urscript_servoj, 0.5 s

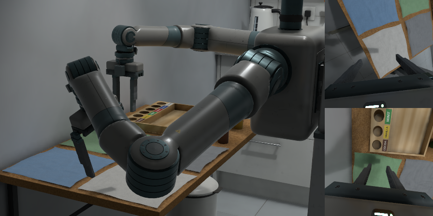R joints 90 23 -85 88 90 -95 -24, 650 -83 864, 0 0 -100, -100 2 0, 56. L joints 21 71 -4 123 102 -103 27, 415 400 868, -4 -36 -93, -25 -90 36, 128. Torso joints 583. Base. Camera -316 1546 1365, 43 -86 -26, -89 -45 1
servoj([1.5635, 0.3984, -1.4856, 1.5387, 1.5629, -1.6523, -0.4133]) # right
rq_move(144) # right
servoj([0.3680, 1.2315, -0.0708, 2.1413, 1.7839, -1.8017, 0.4700]) # left
rq_move(0) # left
set_torso([0.583])
set_base([0.000, 0.000, 0.0000])

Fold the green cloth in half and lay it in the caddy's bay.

servoj([1.5645, 0.3988, -1.4848, 1.5392, 1.5643, -1.6533, -0.4131]) # right
servoj([0.6767, 1.0155, -0.4357, 1.9949, 1.7468, -1.7500, 0.2331]) # left
set_torso([0.582])
